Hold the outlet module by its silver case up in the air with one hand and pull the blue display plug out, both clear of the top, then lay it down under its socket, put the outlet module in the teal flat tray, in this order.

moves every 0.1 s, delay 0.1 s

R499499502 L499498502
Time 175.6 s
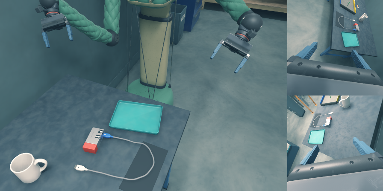C543 R399622472524568430404524490110e443670582 L587631437444564447419471551110e668635575

R501501499499498502500 L496499500500501499500
R504504495498496506496 L490500497500503499492
R508510487497491512500 L479503491499506497500
R512516478496485519497 L468506485499510496492
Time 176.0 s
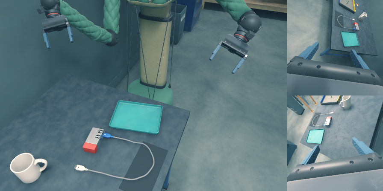C543 R400624470523568430403517485106e442671583 L584632435443564449420472554102e668635573

R515520473494482524500 L460508481499513495500
R518523470494479527497 L454510479499515494493e479499452
R519523469494478528500 L453510479498515494500
R518522470494478527497e467495503 L453509479498515495493
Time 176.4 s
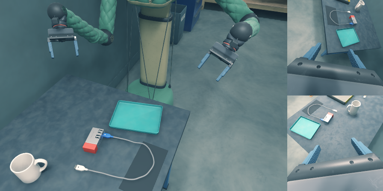C543 R407633457517571432412480457100e432672588 L566637426439568459430479569087e663632556

R519522470495477528500 L452509479498516496500
R519522470496477528496 L452509479498516497492
R519522469496477527500 L453509479497515497500
R520522468497476528497 L452509478497516497493e451509457
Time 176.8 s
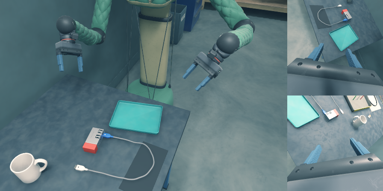C543 R416644443510573432447446435093e418670589 L546642416435571472448485584072e649634538

R519523469498477527500 L453509478498516497500e448507459
R518522469499477527497 L453509479498515498493e448504461
R519522469499476528500 L452508479497516498500e447501461
R519521470500476527500 L454508480497516498493e447498463
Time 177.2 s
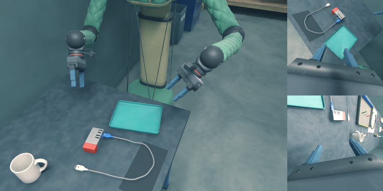C543 R424656428502574433499433425087e408662583 L525647406433573486469490595058e629636521

R520521469501476527500 L454508479497516499500
R519520469501476526496 L455509479497515500492
R520521469502475526500 L453509479497515500500
R518521470503476526500 L454508479497515500495
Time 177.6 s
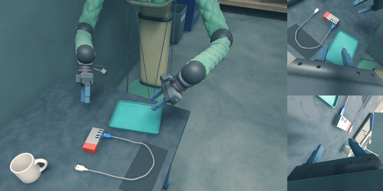C543 R432666414496576435551445433083e403652572 L504652396432573500494494600043e607634506

R519521469503476527500e510466460 L456507480497515501500
R520521469504475527500e515465458 L461507483497513501497
R518518472504478524500e521468461 L469505487497510501500
R515515477504481520500 L477503491498507501500
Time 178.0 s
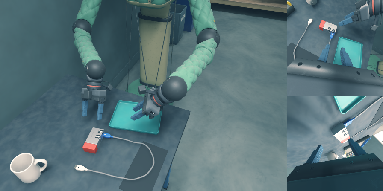C543 R441678399488577437587478457083e405640557 L486656387432572512515498599035e585627495

R511509484503486514500 L486500494499505500500
R508505489502490510500 L490500498499503500500
R505502494501494506500 L493498498499502500500
R502500498501497503500 L494499499499502500497
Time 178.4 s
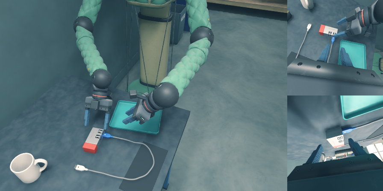C543 R445682392485577437597498474083e411632548 L480658384433572516523499597035e574623491

R500500500 L495499499
R500499500500499501500
hold
hold
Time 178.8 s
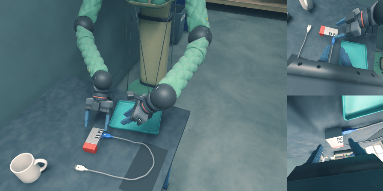C543 R445683391484577438597501476083e412631546 L478658384433572517524500597032e572621490

L500497502
R500497502
hold
hold
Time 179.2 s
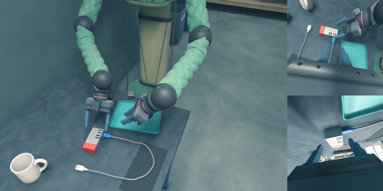C543 R445683391484577438597500476083e412631546 L478658384433572517524500597032e572621490

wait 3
R500497503 L499496503
R499496503
hold
hold
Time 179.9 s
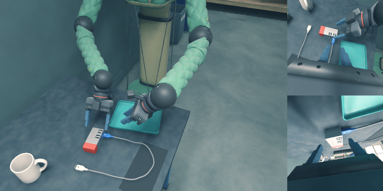C543 R445682392484577438597500476083e411631547 L478658384433572517524500597032e572622490

hold
R499504497
R497509491
R496515486
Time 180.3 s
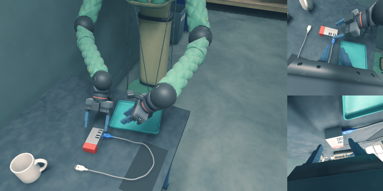C543 R445684390484577438597500476083e412631546 L478657384433572517524500597032e572622490

R494519483
R495517486
R496512491
R497507496
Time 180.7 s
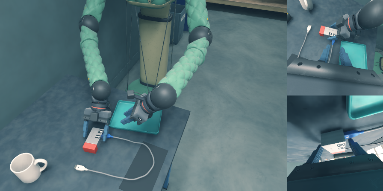C543 R443692383484577438597500476083e421627541 L478658384433572517524500597032e572622490

R498501499
hold
R500498501
hold
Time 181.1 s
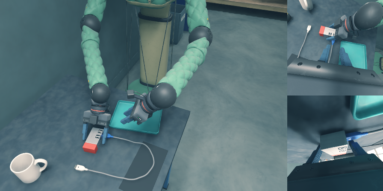C543 R442694382484577438597500476083e424626539 L478657384433572517524500597032e572622490

R500498502500500499460
R499498502500500499460
R499498502500500500460
R499498502500500500460
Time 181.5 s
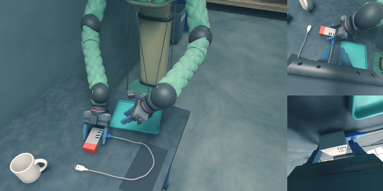C543 R442694381485577438597500476071e424626539 L478657384433572517524500597032e572622490

R500498502500500500460
R499498502500500500490
R499498502500500500490
R499498502500500500490
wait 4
R500494502 L497498502
R500488502 L493499503
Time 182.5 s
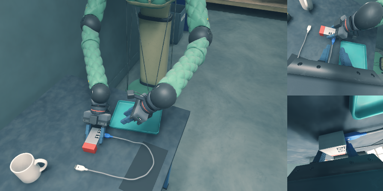C543 R442694381485577438597500476055e424626539 L478657384433572517524500597032e572622490

R500477502 L485501505
R500468502 L480502506
R500462502e499484491 L478502507
R500462502e499483490 L479503507
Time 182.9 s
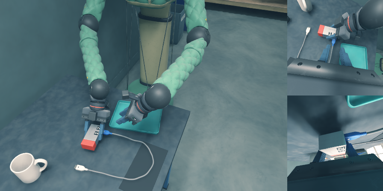C543 R442686382484577438597500476055e420625539 L472659385433572517524500597032e569622490

R499466501 L482503506
R500474501 L487501504
R500480501 L491500503
R500487502 L493499503
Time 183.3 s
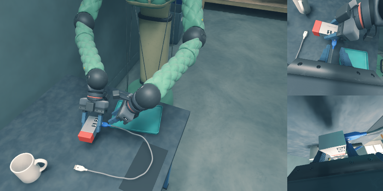C543 R442673381485577438597500476055e415622539 L465661387433572517524500597032e564622490

R499491502 L495499503
R499494502
L499498502
R500497502
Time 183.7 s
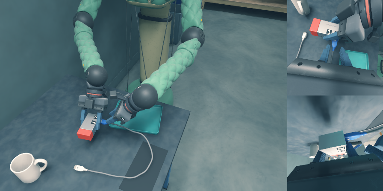C543 R442669381485577438597500476055e415621539 L463661387433572517524500597032e563622490

hold
L500498502
hold
L497501502500500499500e478492496
L494504502500500498500
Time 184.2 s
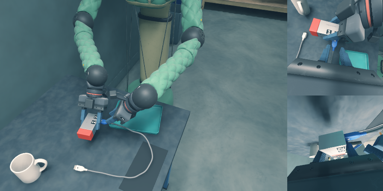C543 R443669381485577438597500476055e415621539 L462661387433572517524500597032e563622490

L490508502
R499497502 L489510502499500498500
L490509504
L493505503
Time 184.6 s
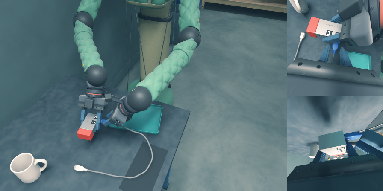C543 R442669381485577438597500476055e415621539 L458666388435574517524499597032e558622490

L496503502
L498500502
hold
L499498502500500500468
hold
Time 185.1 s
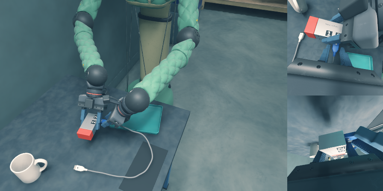C543 R442669381485577438597500476055e414621539 L457668388435574517524500597032e557623490

hold
hold
hold
hold
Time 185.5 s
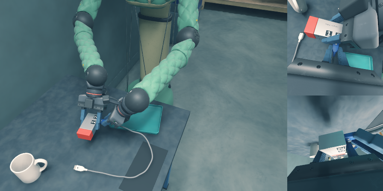C543 R442669381484577438597500476055e414621539 L457668388435574517524499597019e556623490

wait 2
L502497501
L505497500499500498500
L508497500
L511497499499501498500
L514498498
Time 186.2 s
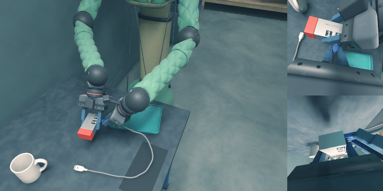C543 R443669381485577438597500476055e415621539 L458667388436575517525500597019e557622490

L516498497500500498500
L514498497
L506497500
hold
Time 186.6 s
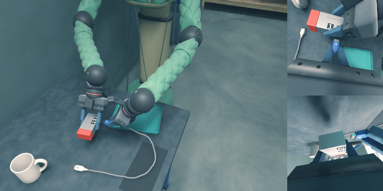C543 R442669381485577438597500476055e414621539 L463667386437576517525499597019e560621490

hold
hold
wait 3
L499502502
L497509502
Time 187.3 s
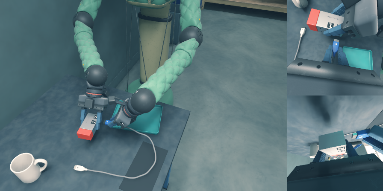C543 R442669381485577438597500476055e414621539 L463668386437576517525499597019e560621490

L495518503500499501500
L493526504
L493533505500499501500
L492534505500500501500
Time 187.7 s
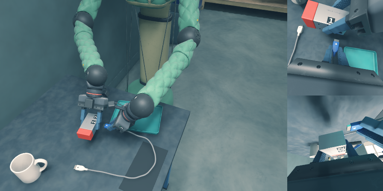C543 R442669382485577438597500476055e414621539 L461676387437575517525499597019e557623491

L494529505500500501500
L495523504
L498516504
L500510504
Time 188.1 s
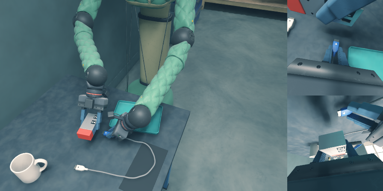C543 R442669381485577438597500476055e414621539 L459689388435574517525499597019e550624492

L501504503
L500500503500500500518
L500498503
L500497503
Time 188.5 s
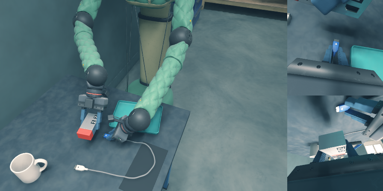C543 R442669382485577438597500476055e414621539 L458694388435574517525499597019e547623492

hold
hold
hold
L503491502
L507485501
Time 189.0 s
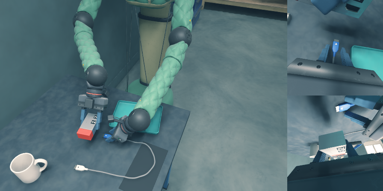C543 R442669381485577438597500476055e415621539 L458694388435574518525499597036e547623492

L515475498
L523467496e505489495
L532464493e508487493
L536467491500500501500e508482490
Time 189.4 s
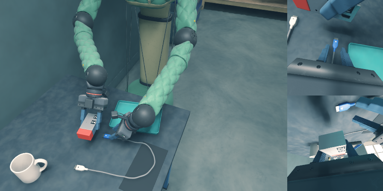C543 R442669381485577438597500476055e414621539 L465685386436575517525499597037e556624491

L540465488e509479488
L540467489e507479488
L540468490
L540468489
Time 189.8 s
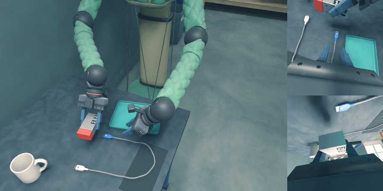C543 R442669382485577438597500476055e414621539 L481671381435574517525500597037e568621489

L538469490
L537469491
L530474492
R500498503 L522481495
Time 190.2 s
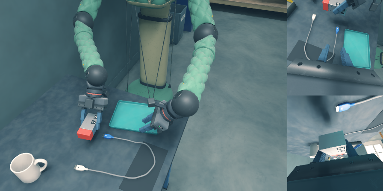C543 R443669381485577438597500476055e414621539 L499658375435574517525500597037e578616487

R503499506 L515488498
R509500511499499500500 L509491499
R519501519499498500500 L504493500
R528503526500497500500e505511506 L503494501
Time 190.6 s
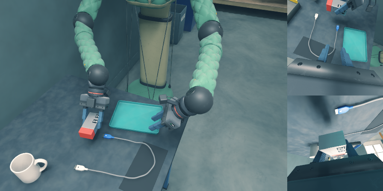C543 R444670384485577438597500477055e413623540 L506653373435574517525499597037e582613486

R535505533500497500500e505514508
R538506536500497500500e506517510
R541507538501496499500e508519511 L500498502
R540507537500496500500e509517510
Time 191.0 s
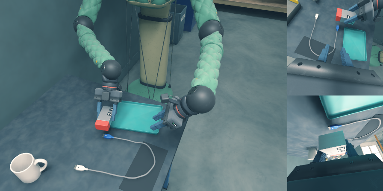C543 R457672395487576437598500480055e411632547 L507652373435574517525499597037e582612486

R540507538500496500500e509516510 L500498501
R539508537500496500500e510516510
R536513534500496500500e512516509 L499498502
R531520529e514515508
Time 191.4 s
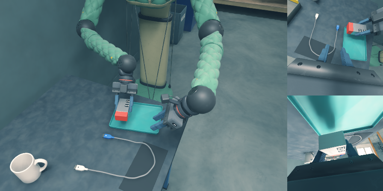C543 R475676410491577436599500486055e412640554 L507652372435574517525499597037e582612485

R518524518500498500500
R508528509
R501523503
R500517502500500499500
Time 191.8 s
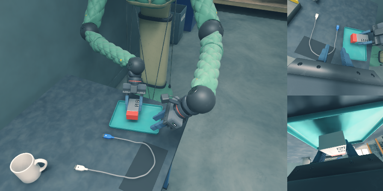C543 R486687420493577436600500490055e415646559 L507652373435574517525499597037e582612485

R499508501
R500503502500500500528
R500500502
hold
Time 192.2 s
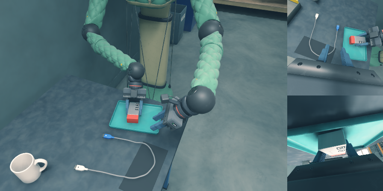C543 R486693420494577436600500490063e417648560 L507652372435574517525499597037e582612485

hold
hold
hold
R500493504
R500486508
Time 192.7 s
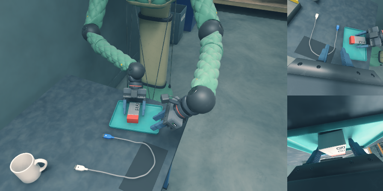C543 R486693420494577436600500490083e417648560 L507652372435574517525499597037e582612485

R500476513e494495498
R498467518e489494499
R495461523e486495501
R493458526e484496503
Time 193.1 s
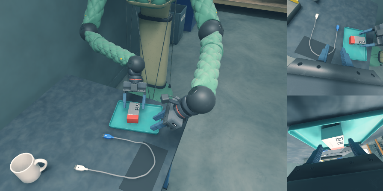C543 R486684425494577436600500490083e412647561 L507652372435574517525499597037e582612485

R491459526e484495503
R491459526e485494502
R492465522e488495501
R494474516e493496499
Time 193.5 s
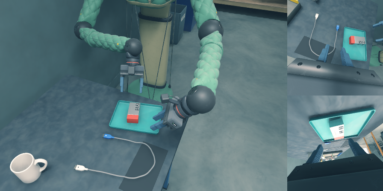C543 R483667437494577436600500490083e403646564 L507652373435574517525499597037e582612485

R496482511e497496498
R497487508e499497497
R498492505e501498497
R498495504e502498497
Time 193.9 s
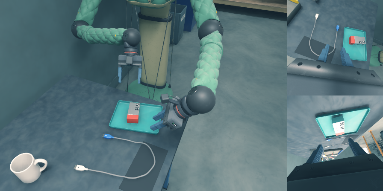C543 R482659441494577436600500490083e399645565 L507652372435574517525499597037e581611485

hold
hold
hold
hold
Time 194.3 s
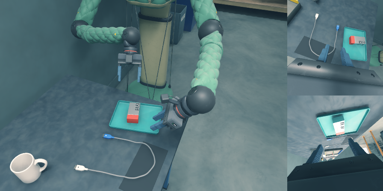C543 R481657442494577437600500490083e399645565 L507652372435574517525499597037e581611485

hold
hold
hold
hold
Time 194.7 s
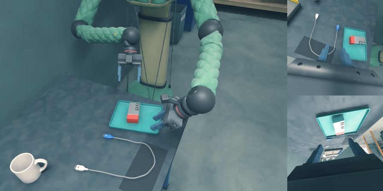C543 R481657442494577437599500490083e399645565 L507652372435574517525499597037e581611485

hold
hold
hold
hold
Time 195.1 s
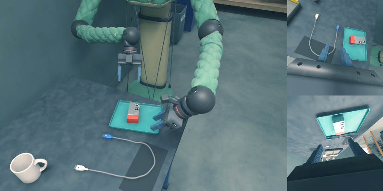C543 R481657442494577437599500490083e399645565 L507652372435574517525499597037e581611485

done
